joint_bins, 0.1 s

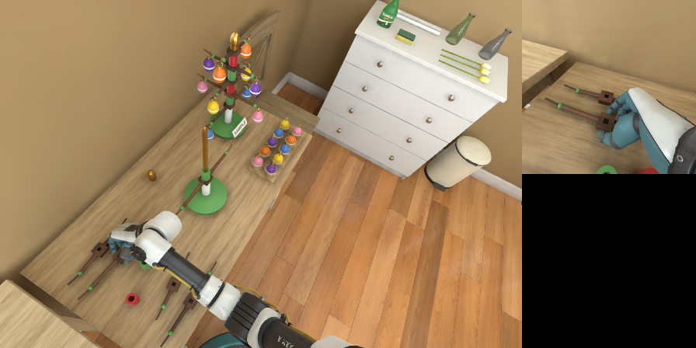R joints 26 6 77 29 -62 7, 597 -191 16, 2 46 -89, 100 -5 0, 20, tips 15 22 124, 15 70 126, 7 43 74, -10 40 66, -22 39 60. Torso joints 339. Base. Camera 242 -135 904, 14 -52 -84, -86 -49 16

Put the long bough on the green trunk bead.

128 128 128 128 128 128 10 128 128 128 128 128 128 128 128 128 128 128 128 128 128 128 128 128 128 128
